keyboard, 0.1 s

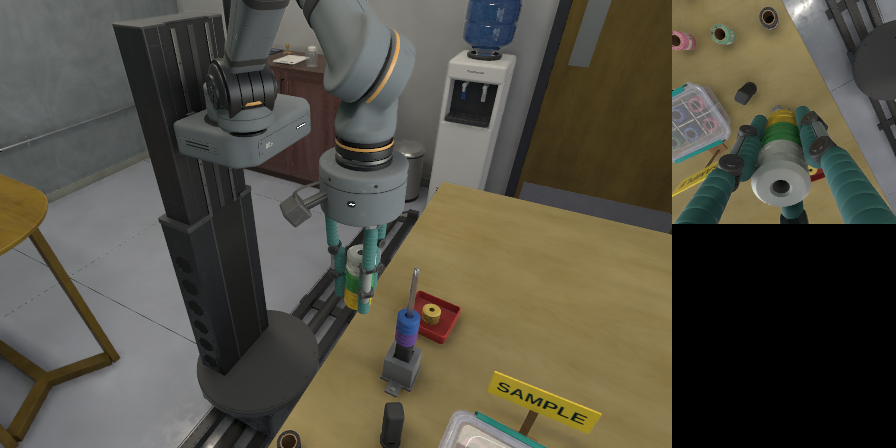R 33 388 402, 1 100 -1, -96 1 29, 36. Camera 654, 0 57 82, 100 0 0

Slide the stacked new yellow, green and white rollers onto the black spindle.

> d16 r9 w11 q1 x4
